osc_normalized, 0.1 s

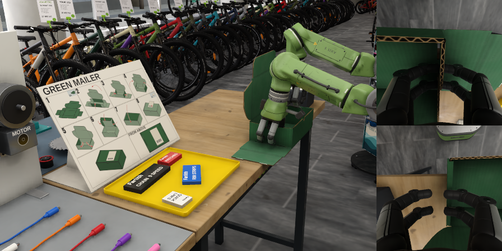R 522 -121 907, 2 -12 -99, 1 99 -12, 19, tips 19 -20 130, 18 15 126, -18 16 127, -18 -20 130. L 529 118 849, 18 -1 -98, 0 100 -1, 0, tips 18 8 130, 18 -5 130, -18 -7 130, -18 7 130. Base. Camera 106 1263 1341, 50 -80 -34, -85 -52 -4

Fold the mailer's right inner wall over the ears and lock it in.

[0.001, 0.000, 0.034, 0.000, 0.000, 0.000, 0.49, 0.000, 0.000, 0.000, 0.000, 0.008, 0.006, 0.000, 0.008, 0.003, 0.000, 0.000, 0.000, 0.000, 0.000, 0.000, 0.000, 0.000, 0.000, 1.00, 0.000, 0.000, 0.000, 0.000, 0.000, 0.000, 0.000, 0.000, 0.000, 0.000, 0.000, 0.000, 0.000, 0.000, 0.000]
